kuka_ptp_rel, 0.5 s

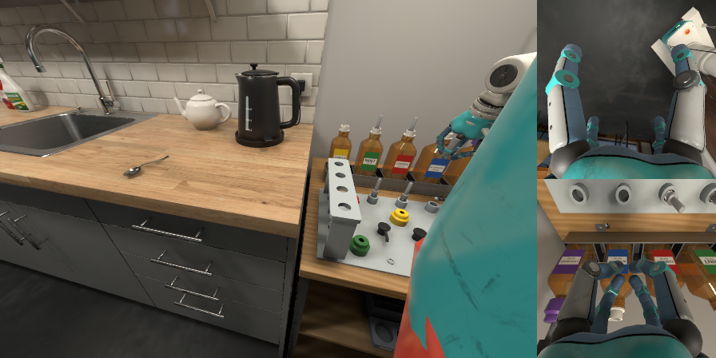R joints -43 52 45 90 59 -74 -21, 100 -777 179, 15 -26 -96, 95 -24 21, 14, tips 0 -14 122, 13 0 122, 0 14 122, -12 0 122. L joints 66 59 -59 89 -96 92 -48, 507 315 291, 0 0 -100, 0 -100 0, 126, tips 0 73 123, 73 0 123, 0 -73 123, -73 0 123. Torso joints 560. Base. Head -47 33. Camera 136 -65 414, 57 -61 -54, -73 -68 0

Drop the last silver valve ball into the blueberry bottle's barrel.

R: PTP_REL {A1 4.88, A2 -8.98, A3 -5.82, A4 -14.05, A5 -5.00, A6 19.20, A7 -12.04}
R: GRIP(15.7)
L: PTP_REL {A1 0.01, A2 -0.04, A3 -0.01, A4 -0.06, A5 -0.01, A6 0.01, A7 -0.02}
